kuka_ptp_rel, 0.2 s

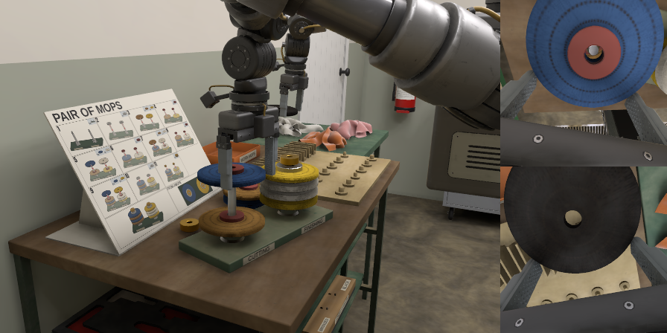R joints 119 41 -132 70 -73 24 -59, 608 -481 165, 8 -3 -100, -9 -100 3, 107. L joints 119 31 -111 127 -71 17 -13, 431 208 159, 0 0 -100, -29 -96 0, 107. Torso joints 714. Camera 93 913 405, 41 -87 -28, -90 -43 0

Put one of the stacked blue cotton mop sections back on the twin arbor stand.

R: GRIP(97.1)
L: PTP_REL {A1 -1.26, A2 -0.09, A3 -0.38, A4 0.09, A5 0.29, A6 -1.50, A7 0.08}
L: GRIP(97.2)
